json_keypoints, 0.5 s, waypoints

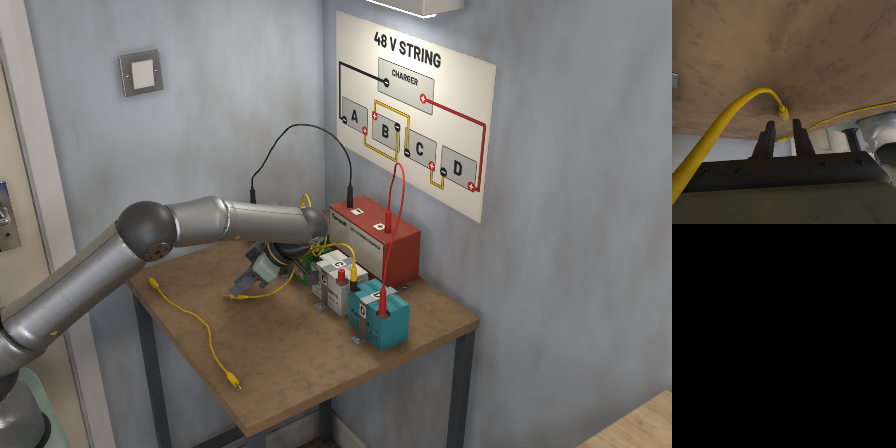R 552 49 833, -50 49 -72, -70 -72 0, 24. Camera -4 -1161 1722, 48 73 -49, 83 -56 -1
{"arm": {"points": [612.3, -9.1, 919.1, 567.5, 65.2, 833.3, 536.7, 33.4, 833.3]}}

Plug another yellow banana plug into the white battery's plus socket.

{"arm": {"points": [611.3, -8.6, 899.1, 564.8, 65.8, 814.3, 534.3, 33.6, 814.3]}}
